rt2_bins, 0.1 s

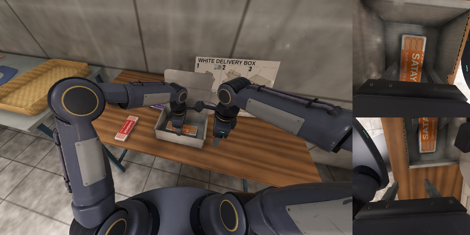R 322 -180 130, 1 0 -100, 95 -30 1, 71. L 432 -53 35, -4 -12 -99, -95 30 0, 71. Base. Head -3 50. Camera 49 -5 579, 64 -3 -77, -5 -100 0

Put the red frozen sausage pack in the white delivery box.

0 128 128 128 128 128 128 92 128 129 140 128 128 128 91 128 128 128 128 128
